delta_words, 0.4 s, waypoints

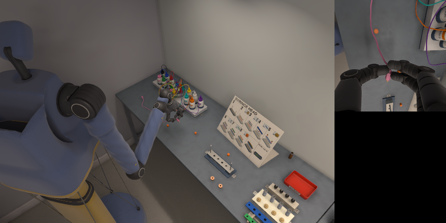R -61 1263 1198, 22 97 6, 80 -22 56, 0, tips 0 -13 160, 15 3 158, -15 11 160. Base. Camera 1402, -7 70 71, 99 10 0

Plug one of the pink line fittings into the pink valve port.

R left 8 up 46 away 63 tipnear 6 ccw 28 tipright 12t500515490i500494496m500486494 B500500500
